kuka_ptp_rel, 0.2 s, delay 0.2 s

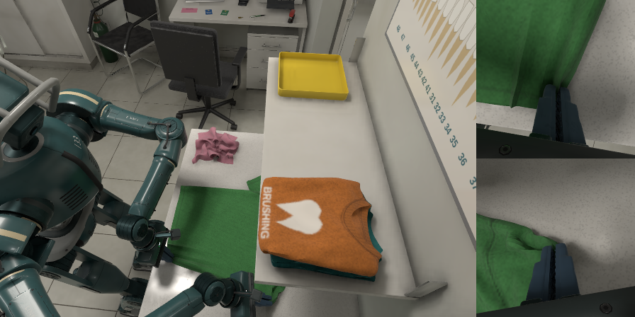R joints 86 45 -101 86 -130 43 -123, 661 -243 941, 71 6 -70, 9 -100 0, 3. L joints 89 -9 -98 94 -107 86 -80, 360 -136 931, 26 0 -96, -8 -100 -2, 3. Torso joints 405. Base. Camera 593 -430 1813, -4 62 -78, 100 6 0

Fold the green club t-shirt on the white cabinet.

R: PTP_REL {A1 0.36, A2 0.60, A3 0.29, A4 1.02, A5 -0.78, A6 -0.13, A7 0.26}
R: GRIP(1.0)
L: PTP_REL {A1 0.36, A2 -0.64, A3 0.12, A4 -0.78, A5 0.71, A6 0.88, A7 -0.47}
L: GRIP(1.8)
